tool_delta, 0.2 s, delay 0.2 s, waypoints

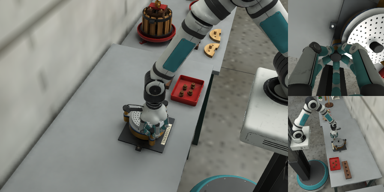R 48 898 737, 1 100 0, 83 0 55, 24, tips 0 -20 145, 19 -6 145, 12 16 145, -11 17 145, -19 -6 145. Base. Camera 1010, 1 69 72, 100 -2 0

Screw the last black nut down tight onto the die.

R500500498500500540503t500499500i501499500m501501500r500501500l499500500 B500500500
